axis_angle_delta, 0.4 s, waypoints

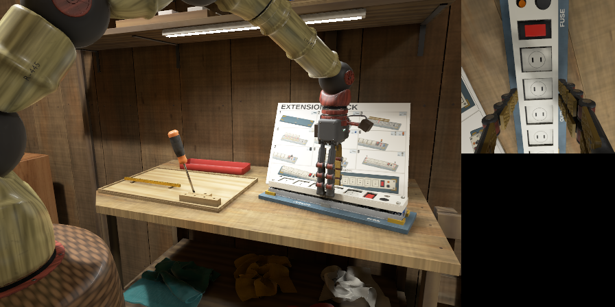R 728 -214 865, 0 0 -100, -100 -3 0, 65. Base. Camera -48 -530 1130, 74 64 -21, 65 -76 -2

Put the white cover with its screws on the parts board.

position: -0.2 0.3 2.5; gripper: 5.6
